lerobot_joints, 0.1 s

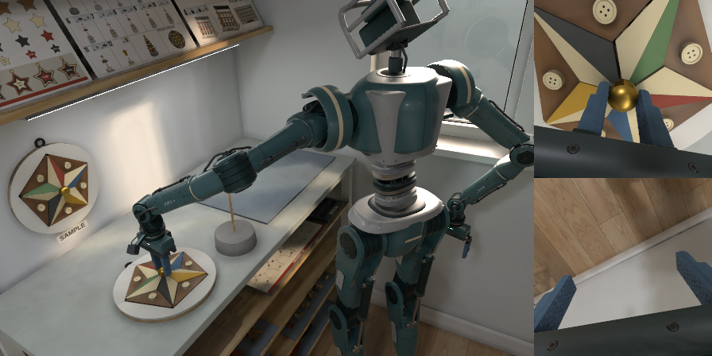R joints -44 38 -22 91 -163 36 -80, 39 -334 635, 0 2 -100, 95 33 1, 110. L joints 97 115 -124 71 96 -63 -106, 111 722 916, -1 0 -100, 88 48 -1, 30. Torso joints 510. Base. Camera -879 750 1700, 82 -31 -48, -39 -92 -8
{"right_j1.pos": -43.8, "right_j2.pos": 38.5, "right_j3.pos": -21.7, "right_j4.pos": 91.2, "right_j5.pos": -163.2, "right_j6.pos": 36.5, "right_j7.pos": -80.0, "right_grip.pos": 100, "left_j1.pos": 97.3, "left_j2.pos": 114.8, "left_j3.pos": -124.5, "left_j4.pos": 70.6, "left_j5.pos": 96.0, "left_j6.pos": -63.0, "left_j7.pos": -106.0, "left_grip.pos": 27, "t1.pos": 510.4, "forward.pos": 0.0, "left.pos": 0.0, "turn_left.pos": 0.0}

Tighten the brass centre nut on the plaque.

{"right_j1.pos": -43.7, "right_j2.pos": 38.4, "right_j3.pos": -21.8, "right_j4.pos": 91.1, "right_j5.pos": -163.2, "right_j6.pos": 36.4, "right_j7.pos": -80.0, "right_grip.pos": 100, "left_j1.pos": 97.5, "left_j2.pos": 114.8, "left_j3.pos": -124.4, "left_j4.pos": 70.4, "left_j5.pos": 96.1, "left_j6.pos": -63.4, "left_j7.pos": -134.1, "left_grip.pos": 23, "t1.pos": 510.6, "forward.pos": 0.0, "left.pos": 0.0, "turn_left.pos": 0.0}
